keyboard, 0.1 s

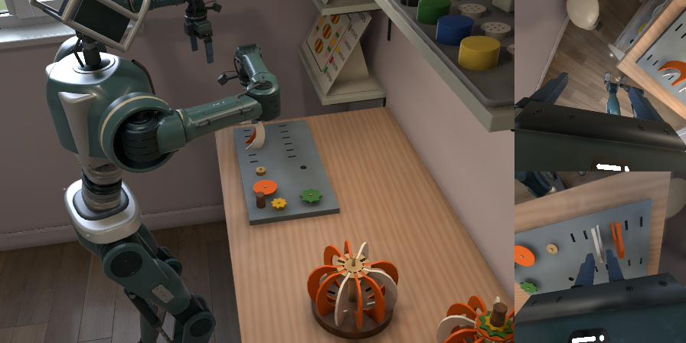R -75 908 1531, 0 100 0, -13 0 99, 22. L -242 796 1779, 0 100 0, 50 0 -87, 110. Base. Camera 1902, -4 59 81, 100 7 0

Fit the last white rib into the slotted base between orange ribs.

R> f5 w1
